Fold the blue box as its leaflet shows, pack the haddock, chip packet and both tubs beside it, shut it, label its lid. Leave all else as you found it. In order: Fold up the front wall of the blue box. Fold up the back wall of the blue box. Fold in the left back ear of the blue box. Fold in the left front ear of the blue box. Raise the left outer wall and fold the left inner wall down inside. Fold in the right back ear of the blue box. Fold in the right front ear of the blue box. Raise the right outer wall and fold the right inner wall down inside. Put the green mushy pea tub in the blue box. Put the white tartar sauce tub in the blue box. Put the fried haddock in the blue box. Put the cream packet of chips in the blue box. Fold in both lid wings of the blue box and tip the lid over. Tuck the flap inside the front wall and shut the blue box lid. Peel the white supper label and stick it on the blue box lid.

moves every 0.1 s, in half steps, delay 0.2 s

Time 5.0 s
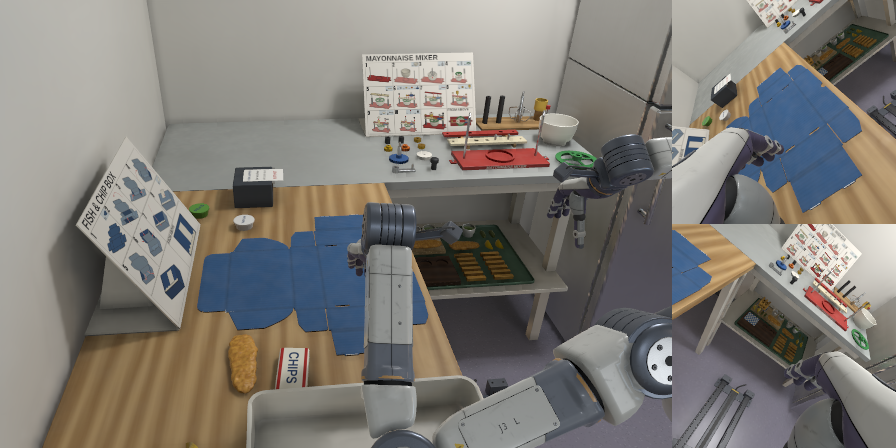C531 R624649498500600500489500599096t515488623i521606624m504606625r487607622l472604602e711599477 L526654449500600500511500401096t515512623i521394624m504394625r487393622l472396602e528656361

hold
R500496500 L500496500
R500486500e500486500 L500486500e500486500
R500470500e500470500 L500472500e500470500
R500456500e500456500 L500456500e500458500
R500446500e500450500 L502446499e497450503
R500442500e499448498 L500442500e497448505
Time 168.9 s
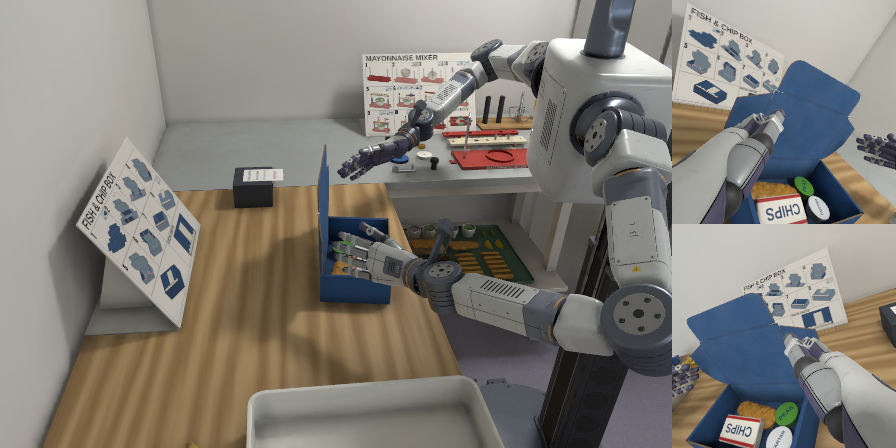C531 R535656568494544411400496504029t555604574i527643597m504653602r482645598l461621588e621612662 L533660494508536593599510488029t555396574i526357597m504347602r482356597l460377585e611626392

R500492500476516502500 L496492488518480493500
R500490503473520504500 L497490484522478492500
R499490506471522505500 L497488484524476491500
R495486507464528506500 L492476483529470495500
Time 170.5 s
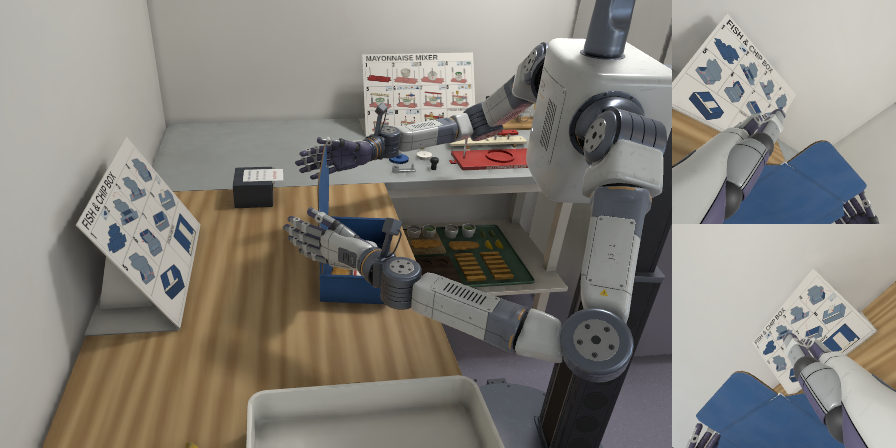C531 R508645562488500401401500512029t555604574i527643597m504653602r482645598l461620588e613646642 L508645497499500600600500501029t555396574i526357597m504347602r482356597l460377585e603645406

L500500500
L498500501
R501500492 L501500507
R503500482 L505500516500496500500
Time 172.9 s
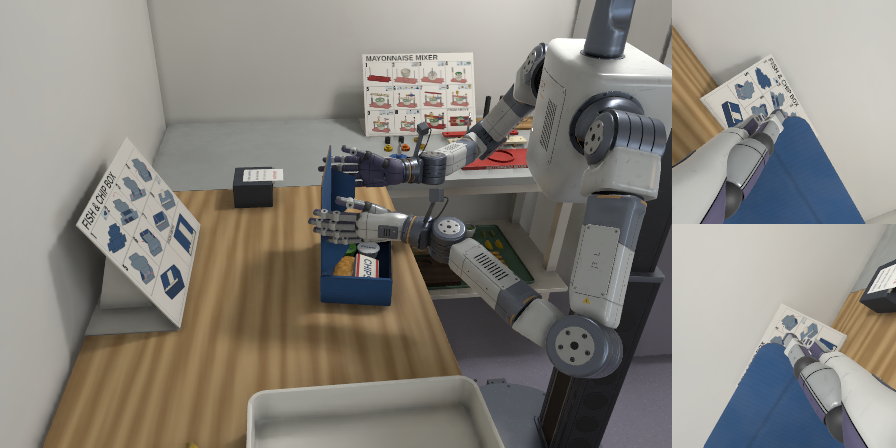C531 R517642543444487418417509555029t555604574i527643597m504653602r482645597l460626579e613656632 L515642515452487587588491547029t555396574i526357597m504347602r482355596l460374581e607658419

Rr500499502 Ll501509510
Rr500500501
Rr501500500l499492509 Lr500504504l501509509
Rl499491510
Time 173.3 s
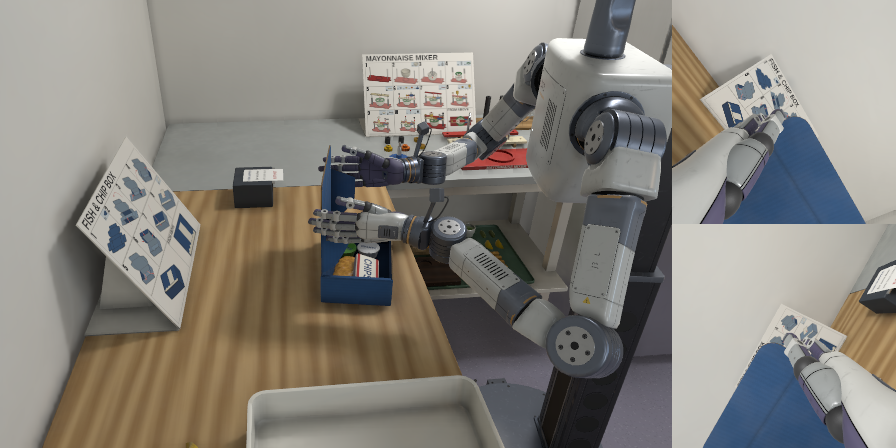C531 R517642543444488418417509556029t555604574i527643597m504653602r482645598l460626581e613656632 L515642515452488587588491547029t555396574i526357597m504347602r483355597l460377584e607658419

Rl499492509 L502496509506506501500
Rl499492509 Ll501507507
Rl499491510 Lr499503504l501506506
Rl499490510
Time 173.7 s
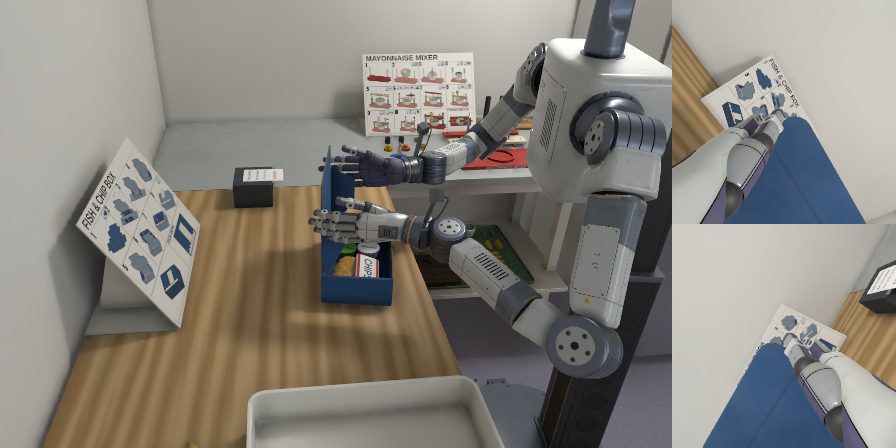C531 R517642543444488418417509556029t555604574i527643597m504653602r483644598l460625582e613656632 L515642514452487587588491547029t555396574i526357597m504347602r483355597l460379587e607658419

Ll501505505
Ll501504504
Rr500501499l500491509
Lr499503504
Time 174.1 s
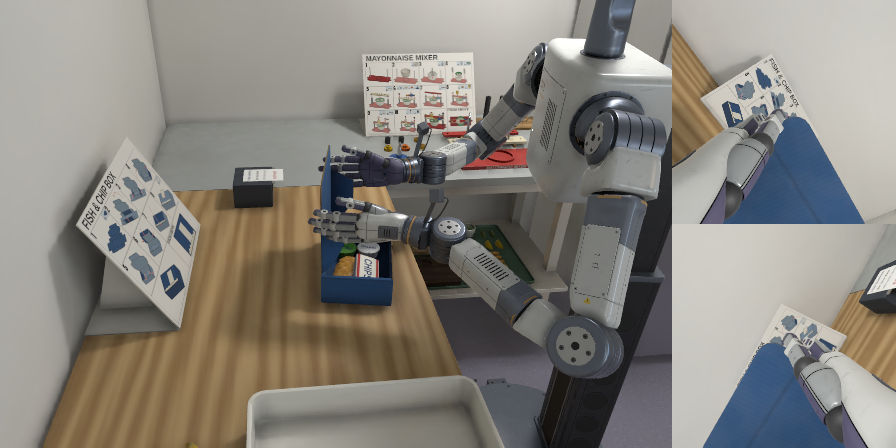C531 R517642543444488418417509555029t555604574i527643597m504653602r483644598l459623585e613656632 L515642514452487587588491547029t555396574i526357597m504347602r482354597l460379587e607658419

Ll501503503
Lr499503503
L502498509r500505505l501502502
R506504488496496501500l501492509 L506504508503506500500
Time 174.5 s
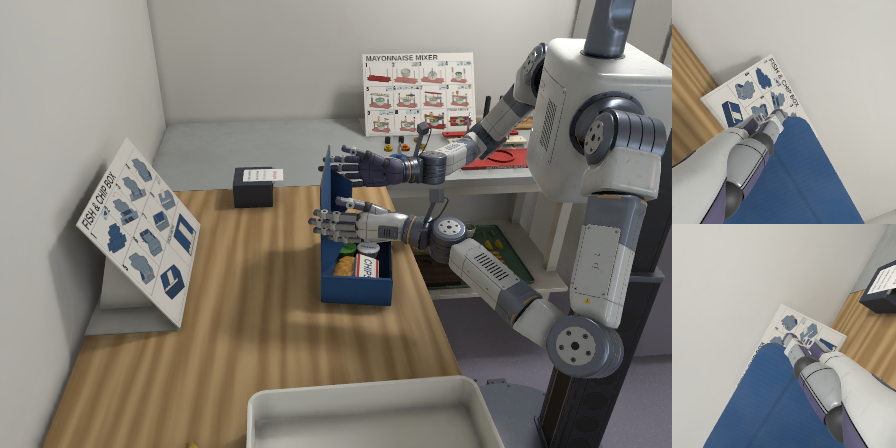C531 R517642543444488418417509555029t555604574i527643597m504653602r483645597l459623585e613656632 L515642515453487587588491547029t555396574i526357597m504347602r482353596l460379587e607658419

R513512487496498501500 L515510509503508500500
R526516487l500492508e530520483 L525514508r499505505l500501501
R535516490l499488511 L536516507504510499500r497504504l499501501
R544518490494494499500r499499501l498493506 L546520506504510499500r496505505
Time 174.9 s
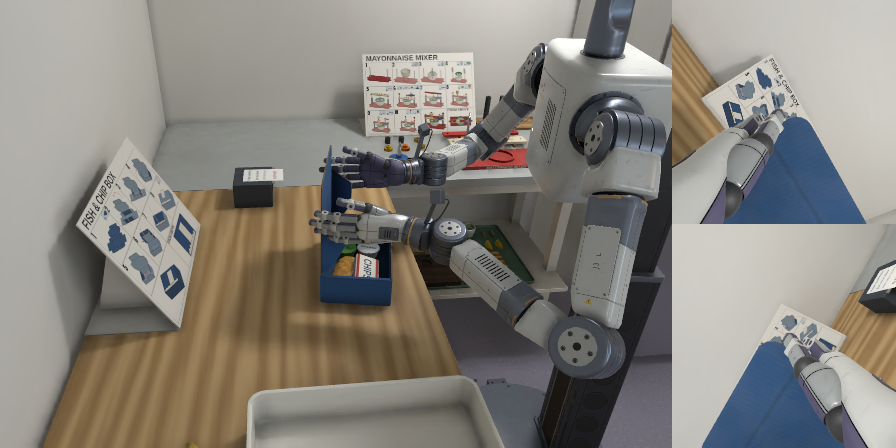C531 R518643542443487419418508556029t555604574i527643597m504653602r483645597l462622586e616657631 L517643514453487587588491546029t555396574i526357597m504347602r485354597l462379587e609659419

R549520494497490500500l498496503 L553526506502512499500r495505504l498501501
R552526494503488500500 L555532504499514498500r494504502l498500500
R549528497506486501500r497497504l499499500 L552534504496516498500r493503501
R533522496504488499500r496496504l500499500 L535526505497514497500r493502500
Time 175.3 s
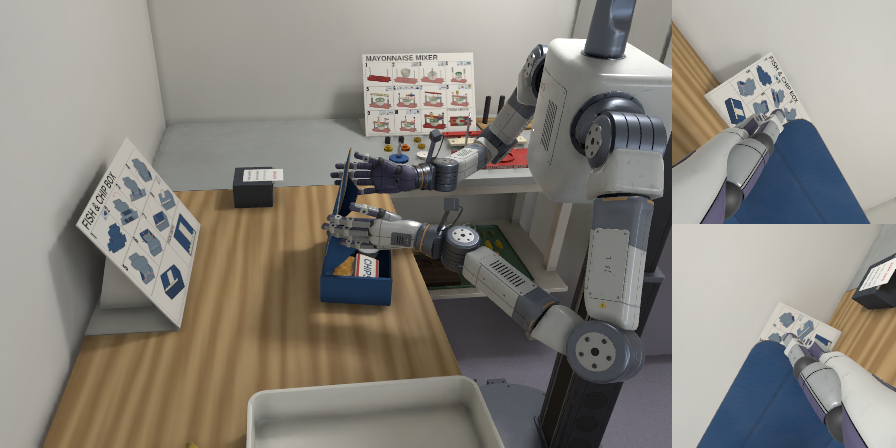C531 R527647542445488417416508554029t555604574i527643597m504653602r485647595l460617591e624658632 L525646513456488589590493543029t555396574i526357597m504347602r488355598l461378587e618658416

Rr496496505l501500500 Lr492504502l499501501
Rr496496505l502499501 Lr492505503
Rr496496505l502500500 Lr492504503
Rr496496505l502500500 L502504506r492504504
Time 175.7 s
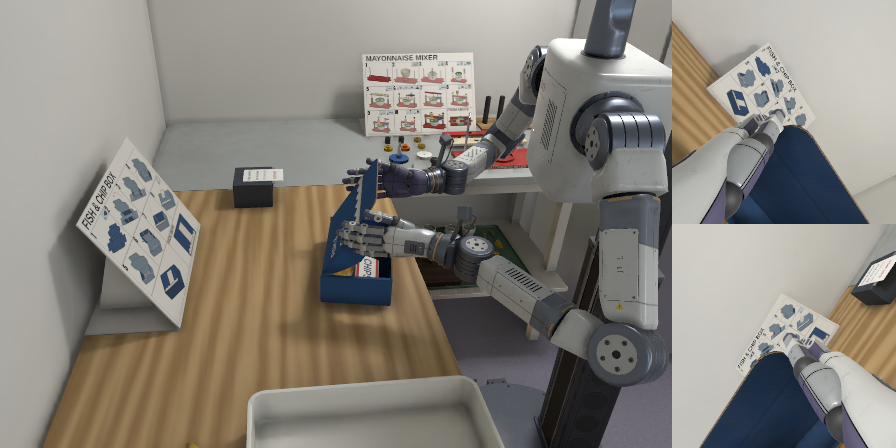C531 R533650542449491414414506551029t555604574i527643597m504653602r484647595l459618589e627656634 L531650513461491592592495539029t555396574i526357597m504347602r484354594l459377585e621657414

R505508496499492496500r495496504l502501499 L507510502501508494500r492504505
R512524498504484489500l503501499 L513524497496518488500l501502502
R517536499509478482500l502502499 L519534495491524482500r493505506
R516536500512476480500r495494506 L517538496488526479500l501502502
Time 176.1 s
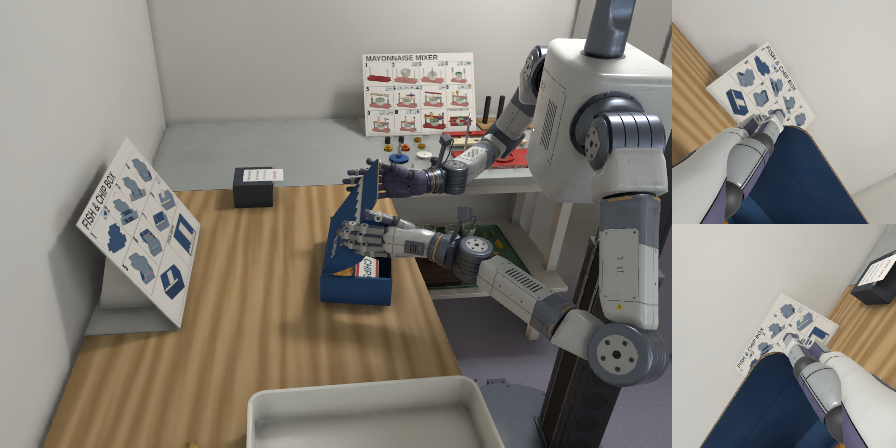C531 R533651542450492414413507549029t555604574i527643597m504653602r483647595l460619588e627654636 L532651513463492593593495537029t555396574i526357597m504347602r482354594l459377584e620655412

R511534501510478477500r495493507l501501500 L513536497488524476500r495506507
R504530502503482472500l501502498 L506532498492520471500
R500524500497486474500 L502526499497514471500r495506507
R497514500495492484500r496495505 Lr496506507l502501502
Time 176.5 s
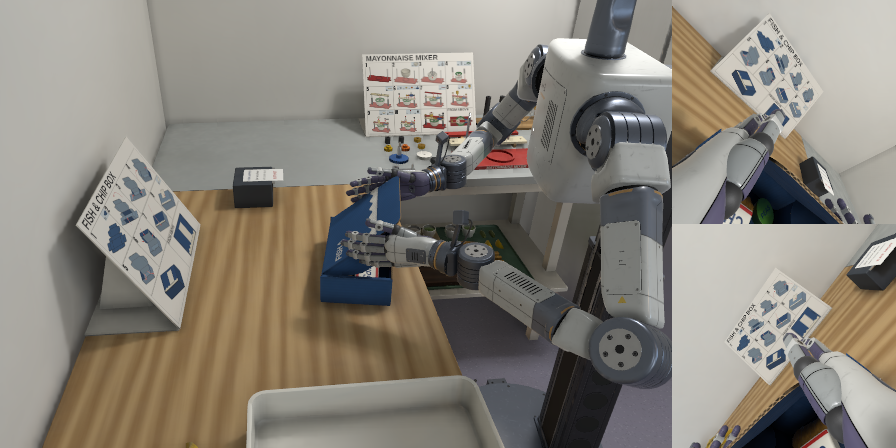C531 R537658543461505408409515540029t555604574i527643597m504653602r482644598l461622586e622645645 L535658511476505597596486525029t555396574i526357597m504347602r481354595l459378586e612643402

R499502508497494493500l501500500 L499502493r496506507
R501488527 L497488471r496504505l502501502
R502478547r498498502 L497480451503504497500r496502502l502501501
R504476559l499499501 L495476440r498501501
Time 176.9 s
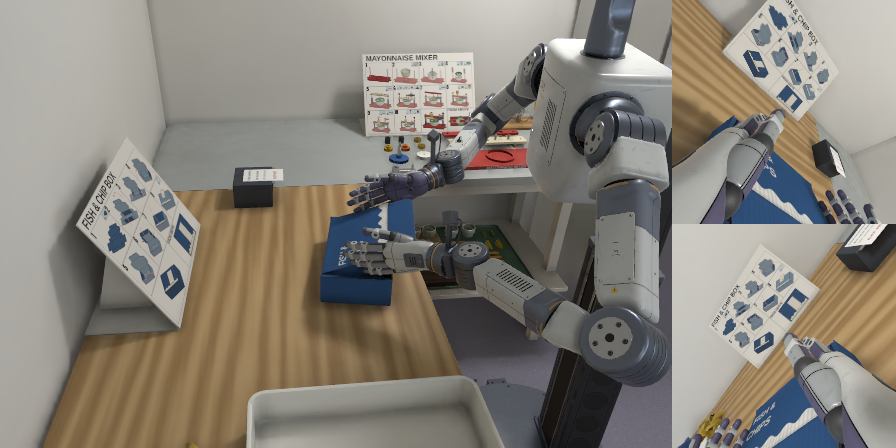C531 R537660544465508407410525536029t555604574i527643597m504653602r481640602l461624583e620641648 L535660510480508598595477522029t555396574i526357597m504347602r480359602l460378586e610638399

R505476560r500501499l499499501 L495476437r501498497l500499499
R504476559r502505495 L494474438r504495495l499499498
R502478547r503505495 L494480448r504495494l499499499
R501488527r502504496 L497488471
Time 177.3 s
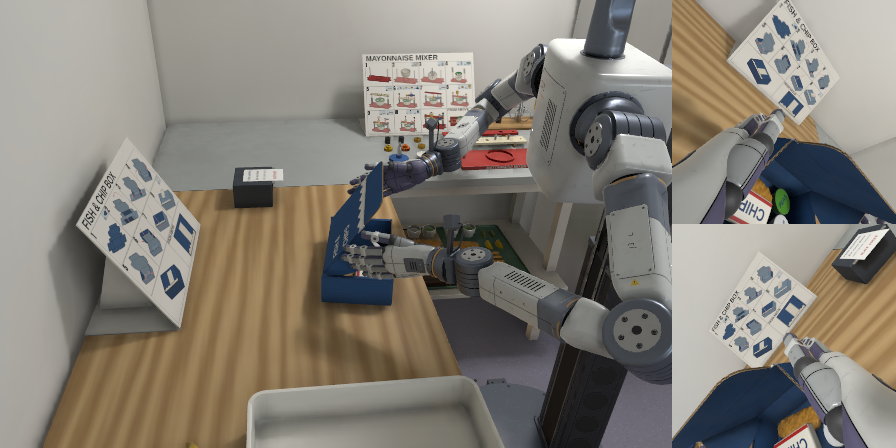C531 R538655555466508406410525535029t555604574i527643597m504653602r480640603l460623585e626630655 L535655499481507598595475520029t555396574i526357597m504347602r478360602l461378586e615629392

hold
hold
hold
hold
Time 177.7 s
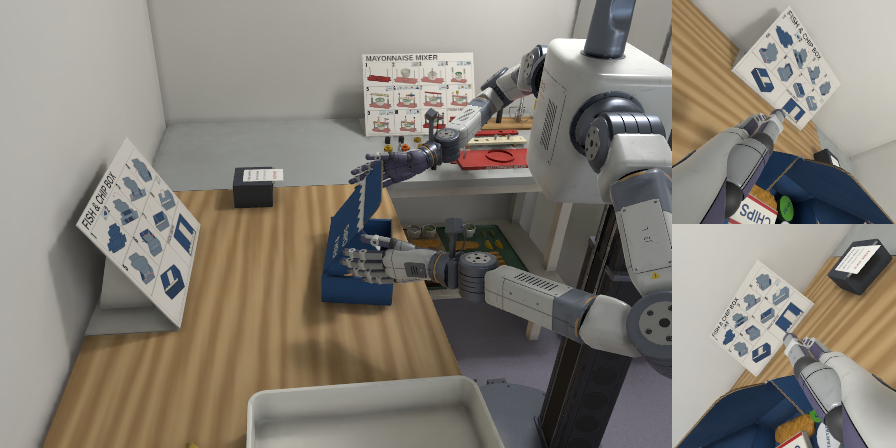C531 R538653560466507406410525535029t555604574i527643597m504653602r482645598l460623585e628627657 L534653493481507598595475520029t555396574i526357597m504347602r482356597l460377585e618626391

R500500500
Rt509494504i499497505m500498502r500499501
Rt522470519i499489512m501489510r501483513l500494506
Rt516440537i498474522m502473518r504432520l505462520
Rt484417544i498472520m502461519r507403489l514426504
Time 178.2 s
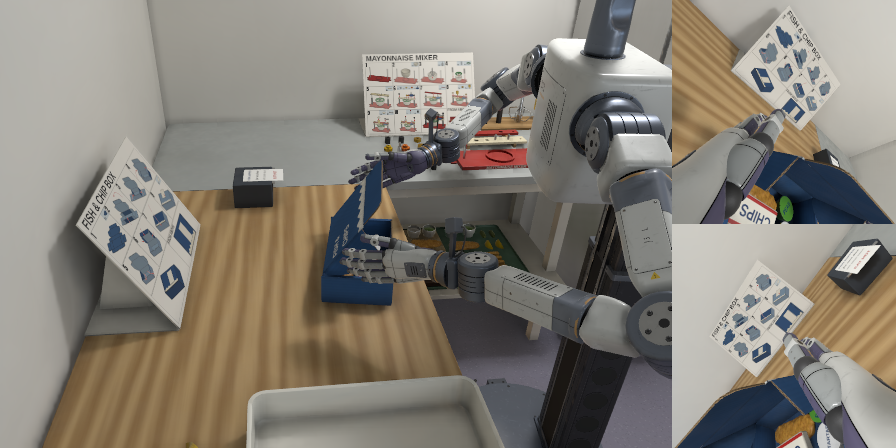C531 R538653560466507406410525535032t561601576i527642599m504652604r482644599l460623585e628627657 L534653493481507598595475520029t555396574i526357597m504347602r482356597l460377585e618626391

Rt446414532i498476514m501469513r507420455l517426471
Rt445440514m501480505r504464450l508456457
Rt466470501l506490470
Rt490487497m500496500l504500490
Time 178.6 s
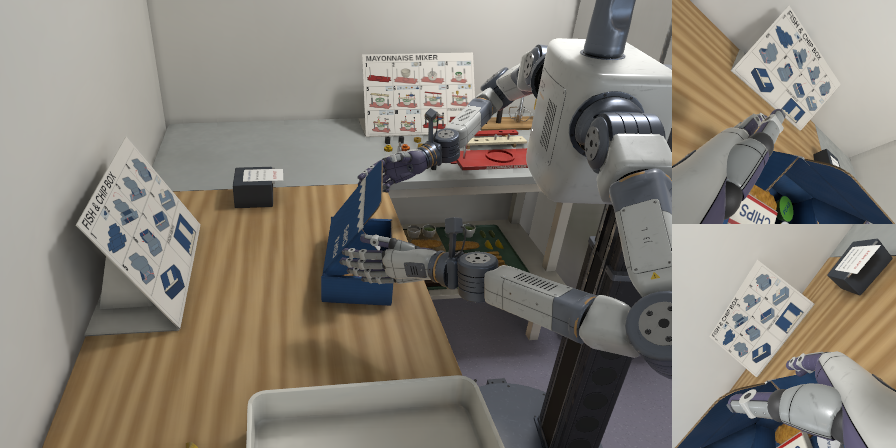C531 R538653560466507406410525535088t541508626i524610623m506612625r490542582l473541579e628627657 L534653493481507598595475520029t555396574i526357597m504347602r482356597l460377585e618626391

Rt494495498r500500498l501500497
Rt495501500i500498501m500498500
R493494501503492507500t496512501i500484501m500488500 L498506491495508509500
R484486500511480520500t498511501i500485501m500488500 L496518480486524527500
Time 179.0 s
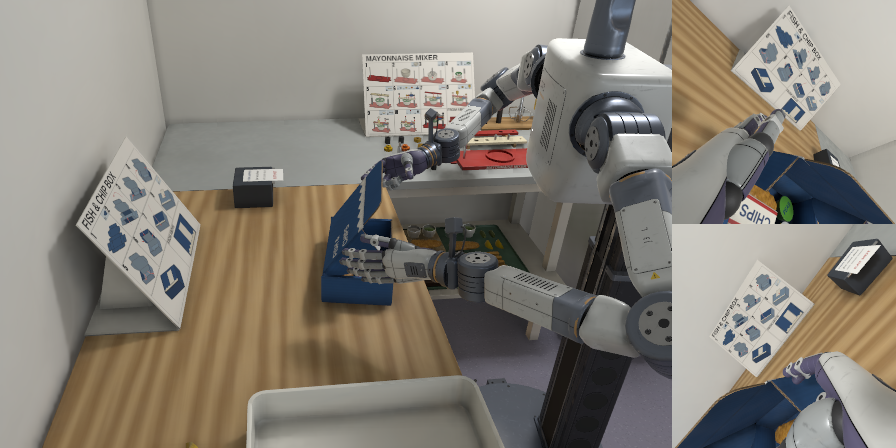C531 R538653560466507406410525535096t518488623i524606624m506606625r490540566l478539560e628627657 L534653493481507598595475520029t555396574i526357597m504347602r482356597l460377585e618626391

R476478499517470530500t500512500i500489500m500488500 L495530465476534540500e575596555
R473476499521466532500t500502500i500502500m500499500 L496538457473536543500
R472478500521466532500t500506500i500498500m500496500r500500499l501501499 L496534460474536544500
R472478500519468531500i500496500m500495500r501500500l501500500 L497534464474538544500
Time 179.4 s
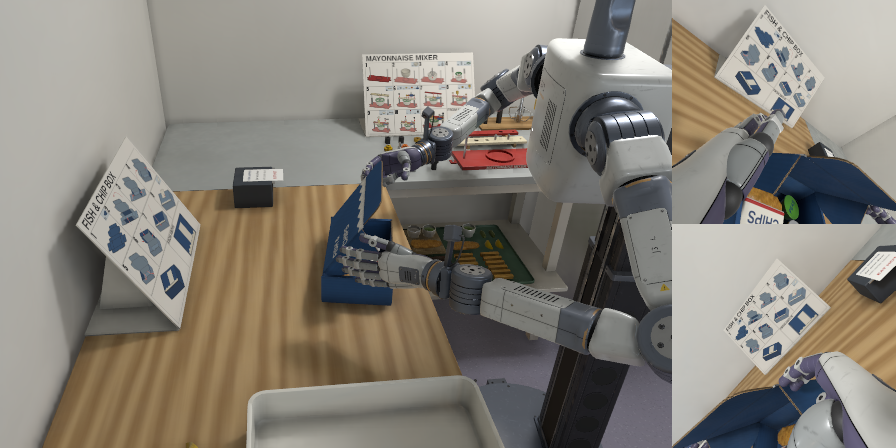C531 R535650559478511403403510523075t515502624i524590626m506593625r490540566l478539560e628630655 L534657489495516599600495506029t555396574i526357597m504347602r482356597l460377585e629641399

R472478500518468532500i500497500m500495500r500500501 L498532466472540545500
R473474499518466532500t500501500m500499500r500500501e467538472 L498530466472540545500
R475476497519466531500t500505500i500498500m500498500r500500499l500500499e454526475 L498530466474538544500
R475474497521466532500t500499500i500501500m500499500r500500499l500501500e445518480 L498530466474538544500
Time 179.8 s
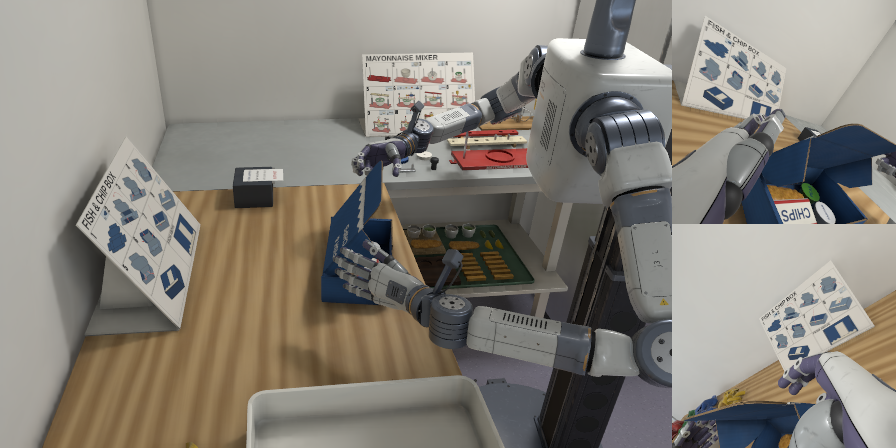C531 R531646559497521402401487501068t515506624i524589626m506589625r490540566l479539560e625640649 L534664482512534593595523479029t555396574i526357597m504347602r482356597l460377585e627650406

R475476497521466532500t500504500i500499500m500497500l500500499e443516477 L499532467474538544500
R475476497518466532500t500499500i500499500m500499500r500500501l500500501e436510477 L499532467474540544500
R473474496518466532500 L501532466472540545500
R475476494519468531500 L501532466472538545500
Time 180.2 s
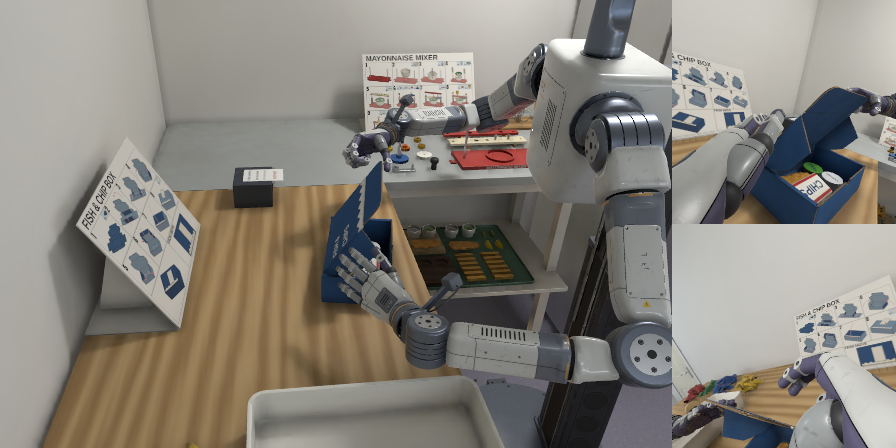C531 R526642559513536407408468475064t515508625i524588626m506587625r490540566l479539559e613643645 L534671475521555581576543451029t555396574i526357597m504347602r482356597l460377585e619651408

R476474496519468531500 L502532468472538545500
R476474496519466531500l500500499 L502530468474538544500
R478474495519466531500 L502530468473538543500
R475474494519466533500 L504532466474538544500
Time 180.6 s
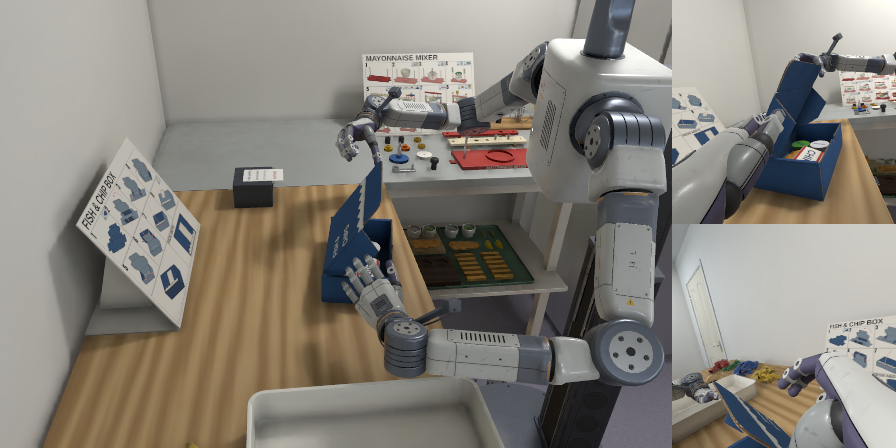C531 R522638559524551417425456452065t515507625i524587626m506587625r490540566l479539560e600642640 L534678468520574564545551427029t555396574i526357597m504347602r482356597l460377585e611650408

R477476490522470531500 L503534469472538545500e481482489
R476476483527474530500 L506536472474538544500
R478480466534492524500 L505534493479530535500
R482488445540516514500 L507532525488518520500
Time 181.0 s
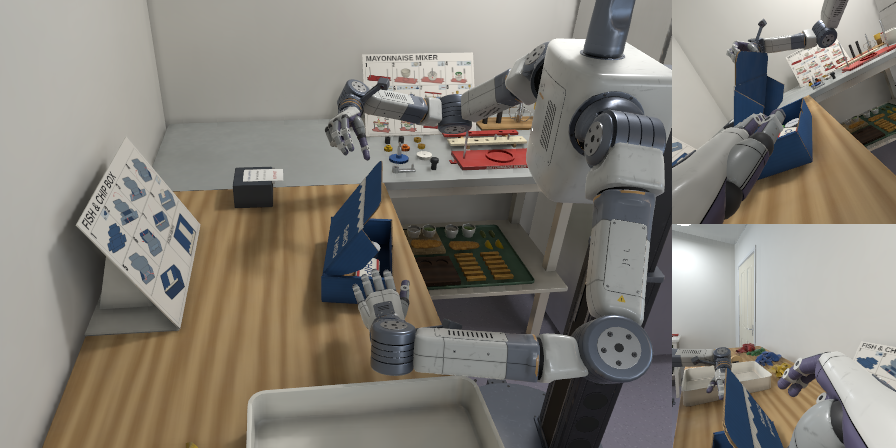C531 R517634558528567431448451431065t515507625i524587626m506587625r490540566l478539559e586637635 L534685461509589545509544411029t555396574i526357597m504347602r482356597l460377585e608647406

R486498429542536505500 L505524550
R491502428539548497500 L504516556498502501500
R492504427536554497500 L503510552
R492506427535556495500 L502506544
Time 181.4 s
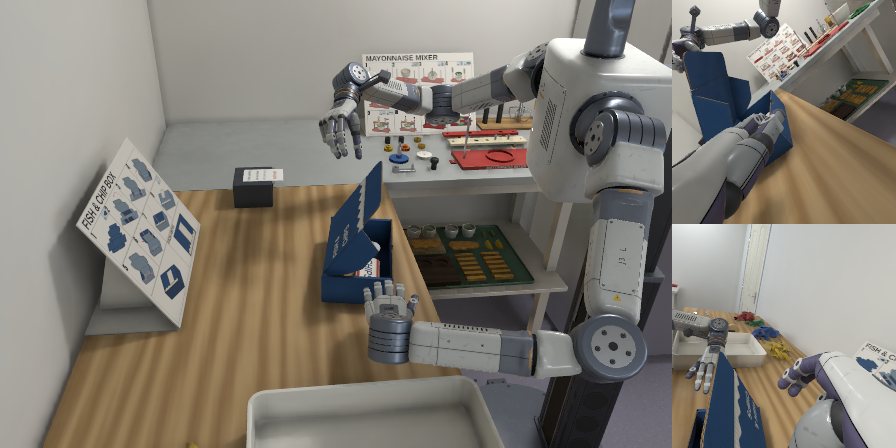C531 R513633548516585450443466425065t515507625i524587626m506587625r490540566l478539559e579629635 L535691465503593537494538408029t555396574i526357597m504347602r482356597l460377585e607649409

R493506424533554496500 L503506542
R490506424535554495500 L501506540
R488508425536554497500 L502514534
R487508423536556497500 L500520523
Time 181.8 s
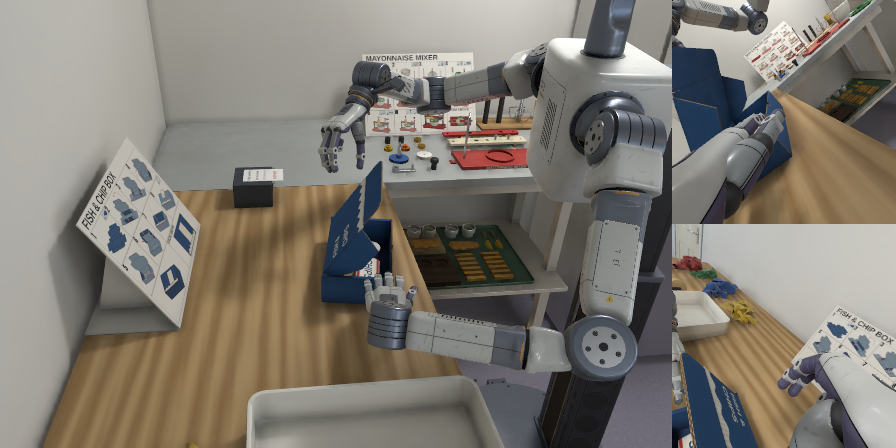C531 R512634534504594467418484444065t515507625i524587626m506587625r490540566l478539559e568623627 L536693474503593537493537407029t555396574i526357597m504347602r482356597l460377585e606652412

R487508423536556497500 L502526512
R488508425536556494500 L502528506r501501501
R492506442527542496500 L501524502r501501502
R496502470514522499500 Lm501501502r501501502
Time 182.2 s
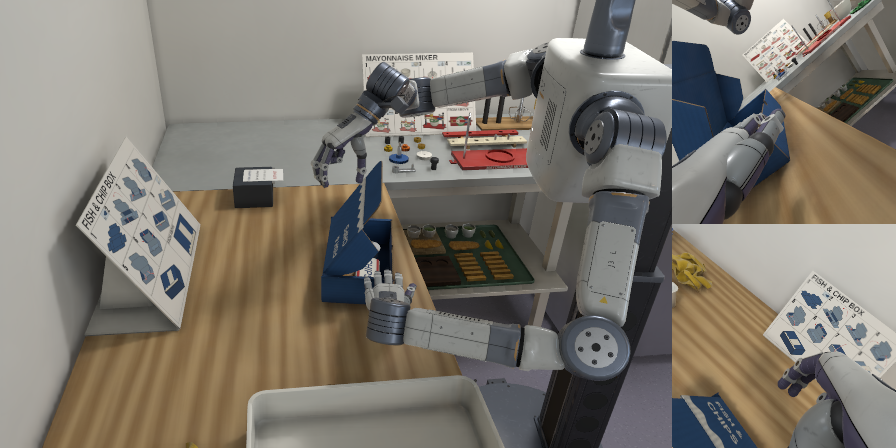C531 R509636521499600490403497476065t515507625i524587626m506587625r490540566l478539559e553617603 L536696478503593538493538408030t555396574i526357597m504346601r482354595l460377585e606654414

Lm501502502r501502503
Lm501503504r501504505
Lm501504506r501505507
Lm500503504r500505507
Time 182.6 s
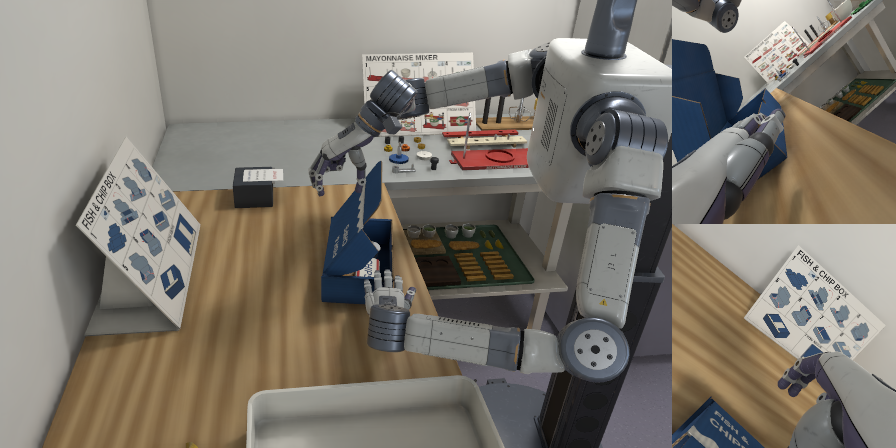C531 R508636515500600500401500490065t515507625i524587626m506587625r490540566l478539559e551615596 L536698479502592539493539408031t555396574i526357597m504343597r482351591l460377585e606655415

Lm500505507r500506508
R496502498 Lm500508510r500509510
Lm500509510r501509510
R496504498502500499500
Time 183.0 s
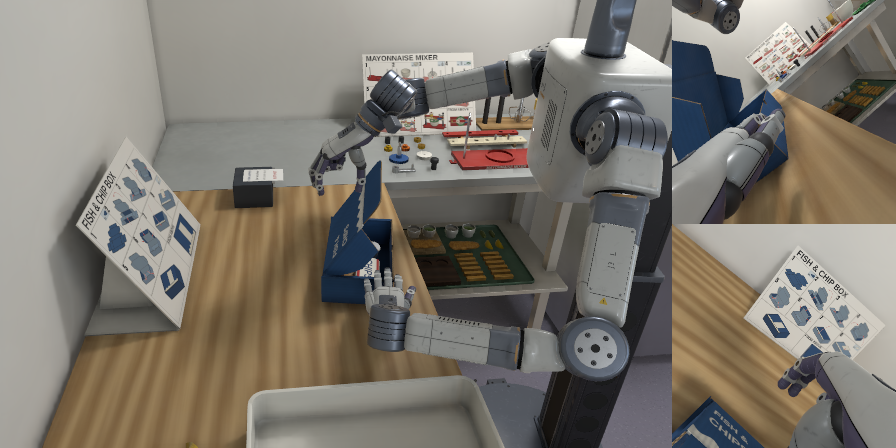C531 R508636515500600500401500490065t515507625i524587626m506587625r490540566l478539559e551615596 L536697479502592540493540409032t555396574i526357597m504342597r482352593l460377585e606655415

Lr501508509
Lm500506506
Lr501509510
R504504499 Lm501506507
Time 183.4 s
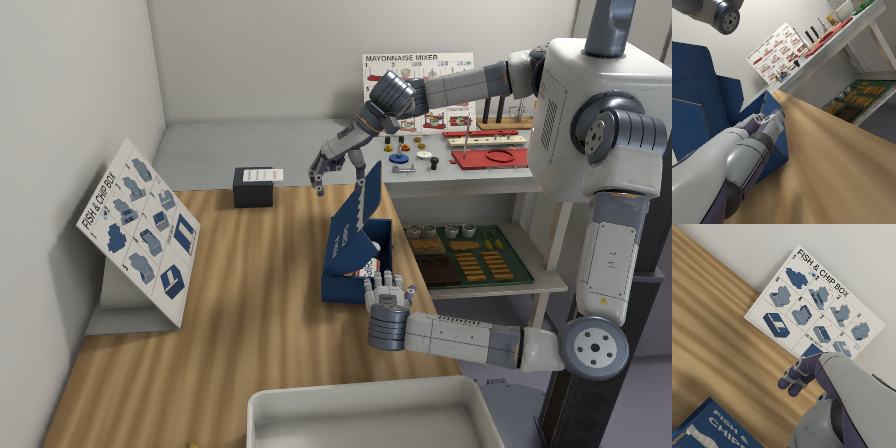C531 R508637515500600500401500490065t515507625i524587626m506587625r490540566l478539559e551615595 L536697479502592540493540409030t555396574i526357597m504346601r482353595l460377585e606655415

R524518498 Lm501506507r501510510
R547532498e508518514 Lr501510511
R563542498e506508521 Lm500505506
R564544497500500500500e505504519
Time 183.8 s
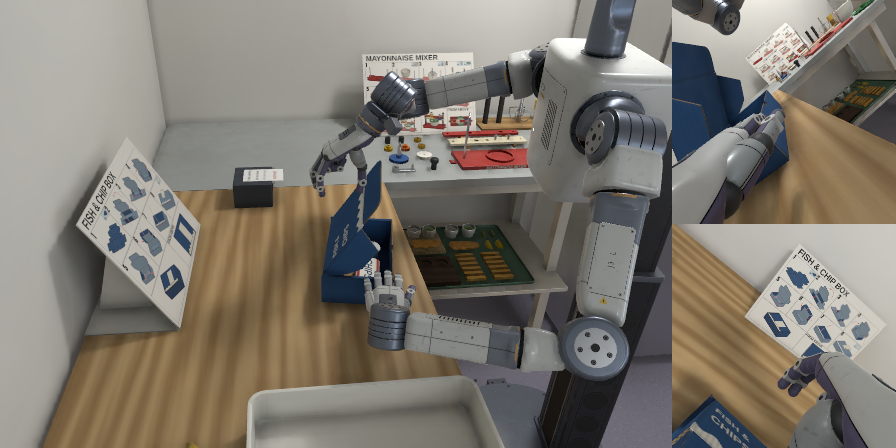C531 R511639515500600500401500490065t515507625i524587626m506587625r490540566l478539559e552617596 L536697479502591540493540409029t555396574i526357597m505347602r482354596l460377585e606655415

R562544497500500503500t500499500e507514515
R556544496499500508500
R549542497498500514500t500498500 Lr500510510
R543542499498500520500
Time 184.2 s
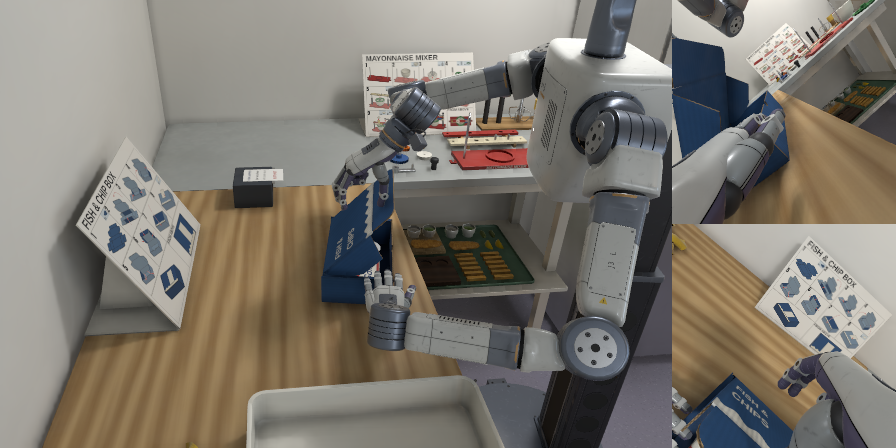C531 R523647515498600500401498490064t515508625i524587626m506587625r490540566l478539559e553620599 L536697479501591541493541409030t555396574i526357597m504346602r482354596l460377585e606655415

R536544500497500525500
R530550499498500530500t500496500 L502516496r500510510
R517552499498500532500t500493500 Lm501506506
R507544499498500532500e512522506
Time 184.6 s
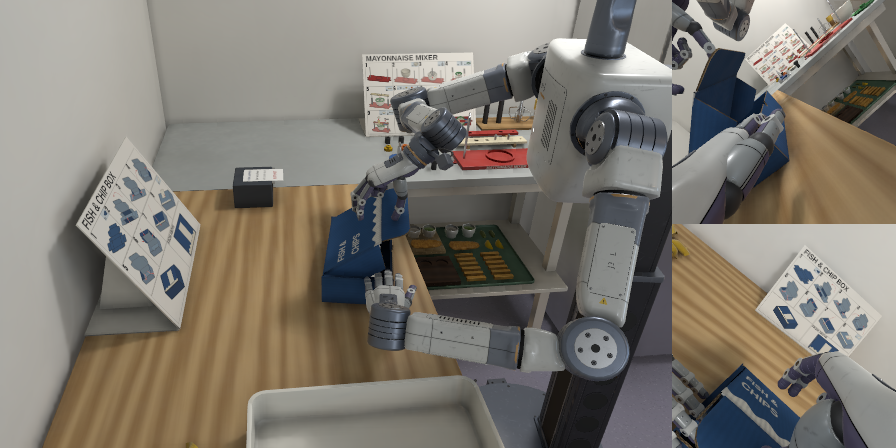C531 R531654515483599498402483490060t515512624i524587626m506587625r490540566l478539559e556626600 L536697479501592540492540409029t555396574i526357597m504347602r483356598l460377585e606655415

R500530500499500521500t500490500 Lr499508508
R497518500t500491500
R494510499t500494499 Ll500500499
Lm502504504r499508508
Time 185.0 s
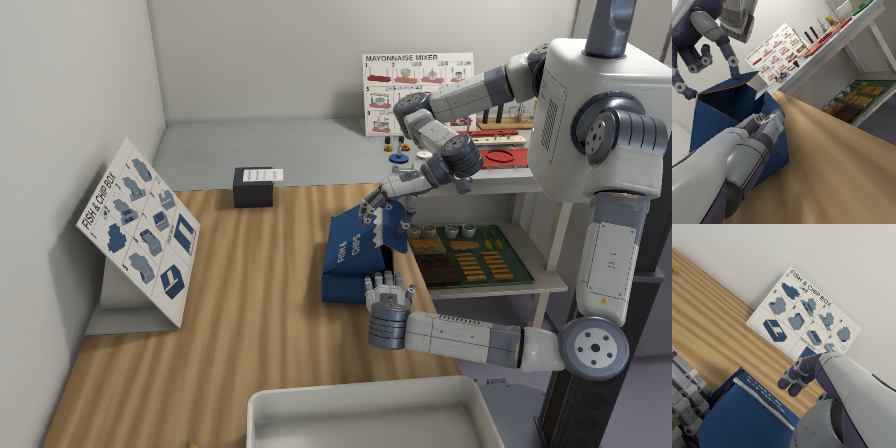C531 R533659514467594496406466490066t515506624i524587626m506587625r490540566l478539559e557628601 L536697479501592540492540409029t555396574i526357597m504348603r483356598l460377585e606655415

Rt501499500
R493508501500500503500t500511501i500489500m500488500 Lr499508508
R493514501501500507500t500513501 Lm502503504l500500501
R490518500500500510500i500489500m500488500 Lr499508508
